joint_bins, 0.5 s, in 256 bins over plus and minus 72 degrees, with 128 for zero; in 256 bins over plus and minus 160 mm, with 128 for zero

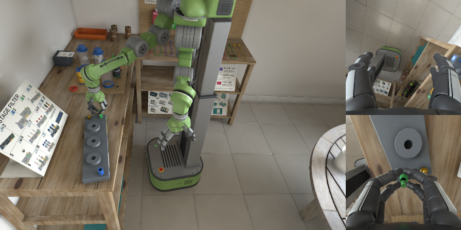R joints -35 28 42 17 34 -105 83, 535 132 95, 0 3 -100, 97 -26 0, 0, tips 18 -7 146, 18 6 146, -18 13 147, -18 -13 147. L joints 73 -44 96 64 110 160 -132, 180 511 221, 0 0 -100, 98 20 0, 126, tips 18 74 147, 18 -74 147, -18 -74 147, -18 74 147. Torso joints 837. Base. Camera 394 1113 965, -22 -70 -68, -97 22 8

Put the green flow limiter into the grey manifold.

128 128 128 128 128 129 128 0 128 128 128 128 128 128 128 128 128 128 128 128 128 128 128 128 128 128 128 255 128 128 128 128 128 128 128 128 128 128 128 128 128 128 128 128
